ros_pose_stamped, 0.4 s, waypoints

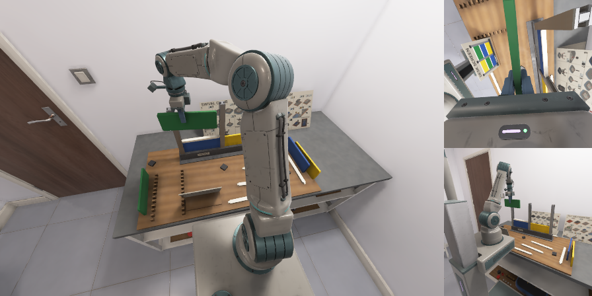R 549 197 444, 0 -1 -100, 99 -13 0, 12. Base. Head -11 49. Camera 0 135 855, 64 -13 -76, -20 -98 0
pose: {position: {x: 0.5486, y: 0.1974, z: 0.4441}, orientation: {x: 0.752, y: 0.659, z: -0.004, w: 0.002}}
gripper: {position: 0.0117}
base: {forward: 0.0000, left: 0.0000, turn_left: 0.000}
head: {pan: -0.199, tilt: 0.859}

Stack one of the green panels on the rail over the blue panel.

pose: {position: {x: 0.6317, y: 0.1666, z: 0.5170}, orientation: {x: 0.722, y: 0.691, z: 0.005, w: -0.002}}
gripper: {position: 0.0000}
base: {forward: -0.0001, left: 0.0000, turn_left: 0.000}
head: {pan: -0.197, tilt: 0.859}
